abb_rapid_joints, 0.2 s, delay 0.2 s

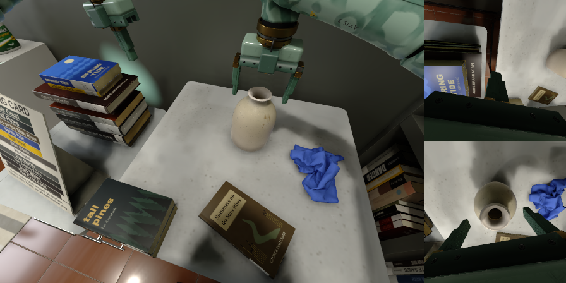R joints 115 14 -83 75 138 -125 114, 594 -50 928, 1 0 -100, -15 -99 0, 110. L joints 123 34 -94 52 150 -125 48, 664 299 962, -4 -15 -99, -27 -95 16, 0. Torso joints 163. Base. Head 9 52. Camera 226 11 1187, 61 9 -78, 15 -99 0
T_ROB_R: MoveAbsJ [115.1,13.6,-83.1,75.1,137.9,-124.5,114.2], vmax, fine, tool0;
T_ROB_R: g_MoveTo 110.0;
T_ROB_L: MoveAbsJ [122.8,33.7,-94.2,51.7,150.4,-125.1,47.7], vmax, fine, tool0;
T_ROB_L: g_MoveTo 0.0;
Set_torso [163.3];
Set_base [0.0,0.0,0.0];
Set_head [8.6,51.6];

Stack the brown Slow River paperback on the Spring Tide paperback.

T_ROB_R: MoveAbsJ [121.5,12.2,-84.2,70.8,145.6,-128.3,114.7], vmax, fine, tool0;
